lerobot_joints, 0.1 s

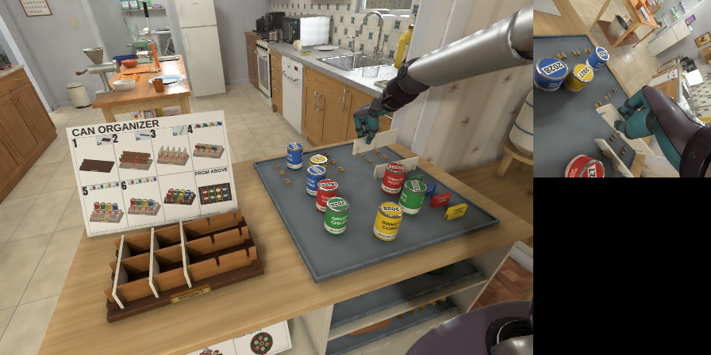R joints 25 27 15 89 9 27 -41, 635 -102 159, 6 -16 -98, 96 29 0, 2, tips 15 37 125, 22 54 127, 4 53 124, -13 49 122, -28 50 109. Torso joints 672. Base. Camera 32 382 528, 79 -22 -57, -30 -95 -5
{"j1.pos": 25.3, "j2.pos": 27.5, "j3.pos": 15.2, "j4.pos": 89.4, "j5.pos": 9.2, "j6.pos": 27.4, "j7.pos": -41.1, "grip.pos": 2, "thumb_x.pos": 15.3, "thumb_y.pos": 36.9, "thumb_z.pos": 124.5, "index_x.pos": 21.7, "index_y.pos": 54.3, "index_z.pos": 126.8, "middle_x.pos": 3.9, "middle_y.pos": 52.9, "middle_z.pos": 124.3, "ring_x.pos": -12.6, "ring_y.pos": 48.7, "ring_z.pos": 122.3, "little_x.pos": -28.0, "little_y.pos": 49.7, "little_z.pos": 109.5, "t1.pos": 672.4, "forward.pos": 0.0, "left.pos": 0.0, "turn_left.pos": 0.0}

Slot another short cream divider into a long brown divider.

{"j1.pos": 27.7, "j2.pos": 23.5, "j3.pos": 24.8, "j4.pos": 95.9, "j5.pos": 13.6, "j6.pos": 28.1, "j7.pos": -52.6, "grip.pos": 1, "thumb_x.pos": 15.4, "thumb_y.pos": 49.0, "thumb_z.pos": 120.5, "index_x.pos": 20.8, "index_y.pos": 45.3, "index_z.pos": 123.3, "middle_x.pos": 4.0, "middle_y.pos": 52.1, "middle_z.pos": 124.3, "ring_x.pos": -11.8, "ring_y.pos": 45.1, "ring_z.pos": 120.7, "little_x.pos": -27.5, "little_y.pos": 50.0, "little_z.pos": 109.5, "t1.pos": 672.1, "forward.pos": -0.1, "left.pos": 0.1, "turn_left.pos": 0.0}
